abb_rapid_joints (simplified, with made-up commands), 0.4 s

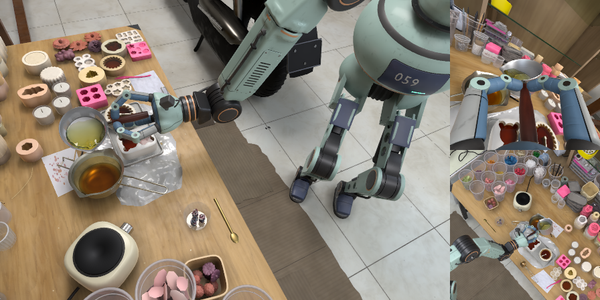R joints 48 82 69 6 -67 97, 437 -632 144, 60 -80 -1, -80 -60 -1, 9, tips 0 -13 131, 9 7 131, -12 8 131. Torso joints 159. Camera 785 -311 657, -58 -11 -80, -32 94 10
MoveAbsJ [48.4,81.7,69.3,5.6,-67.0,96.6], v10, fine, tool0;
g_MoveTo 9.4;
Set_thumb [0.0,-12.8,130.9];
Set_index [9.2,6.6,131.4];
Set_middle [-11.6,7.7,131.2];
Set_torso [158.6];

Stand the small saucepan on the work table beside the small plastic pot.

MoveAbsJ [48.3,81.7,69.3,5.8,-66.9,94.9], v10, fine, tool0;
g_MoveTo 0.0;
Set_thumb [-1.0,0.0,121.3];
Set_index [-8.3,-2.0,117.4];
Set_middle [8.5,-5.3,112.2];
